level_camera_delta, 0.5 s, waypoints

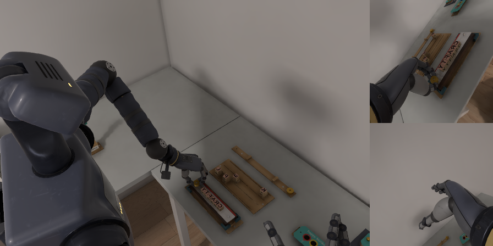R 146 573 332, 9 -3 100, 98 -20 -9, 96, tips 15 -12 123, 21 106 124, 4 106 125, -13 107 122, -28 104 102. L -77 1013 790, 5 100 1, -99 5 -11, 16, tips 16 -31 124, 24 -64 125, 6 -61 125, -10 -43 56, -22 -42 51. Camera 1878, -8 67 74, 99 12 0

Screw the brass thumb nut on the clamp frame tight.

L501500499500491500486t500498500i499501500m500501500r500500500l501501501
